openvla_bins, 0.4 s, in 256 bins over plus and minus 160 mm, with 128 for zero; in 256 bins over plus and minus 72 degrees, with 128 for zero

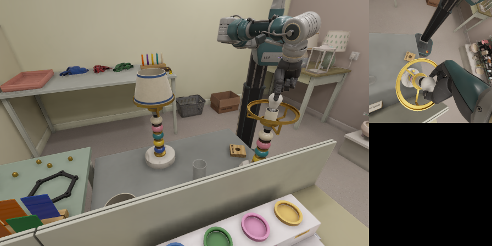R 326 -93 643, -14 97 21, 41 -14 90, 23, tips 15 20 124, 15 72 126, 6 44 67, -9 40 59, -21 39 53. Base. Camera 659, -1 -86 -52

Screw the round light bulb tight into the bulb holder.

129 130 126 129 204 174 23 128 128 128 128 128 128 128 129 127 128 129 127 128 128 128 128 128 128
